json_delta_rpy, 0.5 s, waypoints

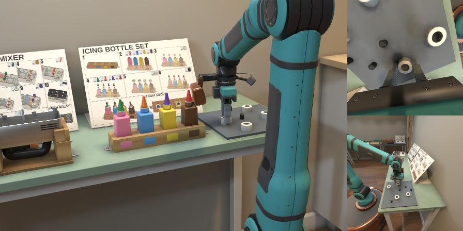R 434 -246 27, 0 0 -100, -79 61 0, 35. Camera -494 848 506, 70 -64 -31, -68 -73 -4

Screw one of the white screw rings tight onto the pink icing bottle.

{"arm": {"position": {"x": 5.9, "y": 9.3, "z": 35.5}, "rotation": {"roll": 0.1, "pitch": 0.1, "yaw": 5.3}, "grip": 0.00}}
